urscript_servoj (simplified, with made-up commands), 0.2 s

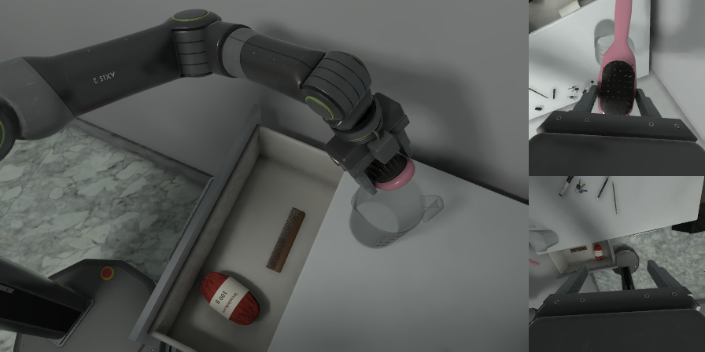R joints 121 -8 5 28 -116 34, 598 89 767, 0 0 -100, 0 -100 0, 110. L joints 28 67 95 57 -90 -9, 570 540 542, 50 13 -86, 24 93 28, 69. Torso joints 929. Camera 561 187 1219, -20 33 -92, 85 52 1
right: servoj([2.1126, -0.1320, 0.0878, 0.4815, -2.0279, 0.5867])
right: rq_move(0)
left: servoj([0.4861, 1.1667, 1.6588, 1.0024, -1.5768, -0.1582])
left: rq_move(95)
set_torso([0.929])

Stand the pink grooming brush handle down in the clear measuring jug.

left: servoj([0.6255, 1.1318, 1.4985, 1.0106, -1.5700, -0.1393])
left: rq_move(117)
